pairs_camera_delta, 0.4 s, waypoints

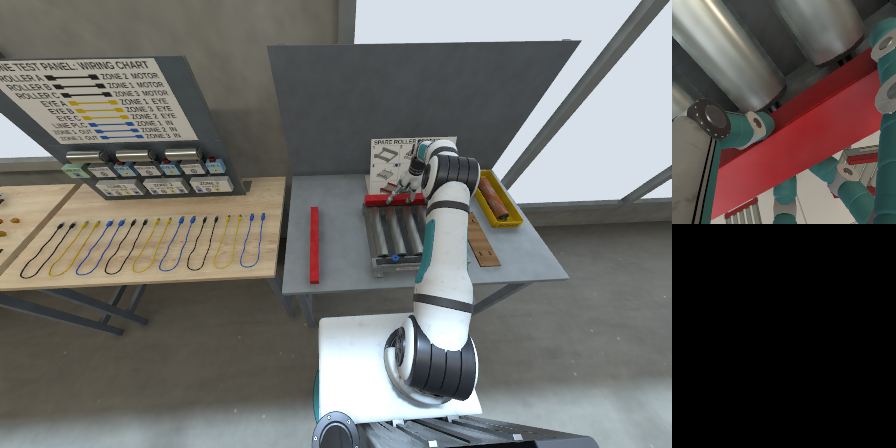R 330 -129 1052, 0 60 80, -5 -80 60, 35, tips 0 -25 146, 90 -30 145, 15 21 146, -14 21 145, -89 -29 145. Base. Camera 886, 0 -60 -80

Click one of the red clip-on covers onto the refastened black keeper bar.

position x=+0 y=+12 z=+15 grip=-15 thumb thumb_x=+0 thumb_y=+30 thumb_z=-19 index index_x=+0 index_y=+0 index_z=+0 middle middle_x=-7 middle_y=-25 middle_z=-14 ring ring_x=+7 ring_y=-25 ring_z=-14 little little_x=+0 little_y=-1 little_z=+0 | base forward=+0 left=+0 turn_left=+0.0
